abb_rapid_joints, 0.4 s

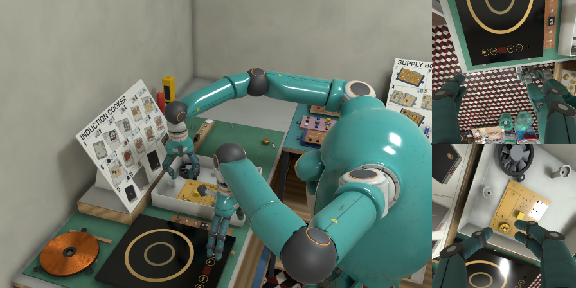R joints 107 25 -88 55 -74 85 27, 564 -16 120, -4 -1 -100, -92 -39 4, 36, tips 0 -28 145, 12 26 147, -12 26 146. L joints 91 93 -64 128 -72 90 -48, 346 289 198, 0 -1 -100, -26 -96 1, 126, tips 0 75 145, 12 -74 147, -12 -74 147. Torso joints 471. Base. Camera 205 1040 976, 19 -81 -55, -97 -23 1
T_ROB_R: MoveAbsJ [107.2,25.4,-87.9,54.8,-74.3,85.1,26.8], vmax, fine, tool0;
T_ROB_R: g_MoveTo 36.3;
T_ROB_R: Set_thumb [0.0,-27.6,145.1];
T_ROB_R: Set_index [11.5,25.8,146.7];
T_ROB_R: Set_middle [-11.5,25.8,146.5];
T_ROB_L: MoveAbsJ [90.8,93.3,-64.3,128.3,-72.1,89.6,-48.2], vmax, fine, tool0;
T_ROB_L: g_MoveTo 126.1;
T_ROB_L: Set_thumb [0.0,75.1,145.4];
T_ROB_L: Set_index [11.5,-74.1,146.5];
T_ROB_L: Set_middle [-11.5,-74.1,146.5];
Set_torso [470.9];
Set_base [0.0,0.0,0.0];

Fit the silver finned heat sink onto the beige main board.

T_ROB_R: MoveAbsJ [103.5,35.1,-85.5,56.9,-77.9,86.0,-25.1], vmax, fine, tool0;
T_ROB_R: g_MoveTo 35.7;
T_ROB_R: Set_thumb [0.0,-26.7,145.2];
T_ROB_R: Set_index [11.5,25.7,146.8];
T_ROB_R: Set_middle [-11.5,26.1,146.4];
T_ROB_L: MoveAbsJ [90.8,93.4,-64.3,128.3,-72.1,89.6,-48.2], vmax, fine, tool0;
Set_base [-0.1,-0.1,0.0];
